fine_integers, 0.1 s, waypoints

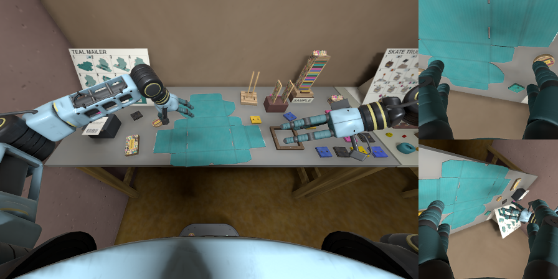R 373 -245 1091, 23 70 -67, -44 69 57, 112, tips 19 -66 131, 19 66 131, -19 66 131, -19 -66 131. L 565 139 984, 38 -14 -91, -3 99 -17, 112, tips 19 66 131, 19 -66 131, -19 -66 131, -19 66 131. Base. Head 0 54. Camera 126 -1 1407, 58 0 -81, 0 -100 0
37304,-24489,109115,-4751,25188,9931,11170,1856,-6592,13113,1857,6577,13119,-1857,6581,13117,-1857,-6579,13117,56536,13911,98446,-901,27426,-2226,11170,1856,6607,13106,1857,-6601,13108,-1857,-6599,13109,-1857,6608,13105,0,0,0,-8,9486

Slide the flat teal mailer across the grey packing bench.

46310,-17496,110115,-2087,19672,12607,11170,1857,-6583,13117,1857,6567,13123,-1857,6567,13123,-1857,-6567,13123,56553,13875,98387,-902,27429,-2234,11170,1856,6611,13104,1857,-6610,13103,-1857,-6610,13103,-1857,6615,13101,-10,-21,0,-145,9467
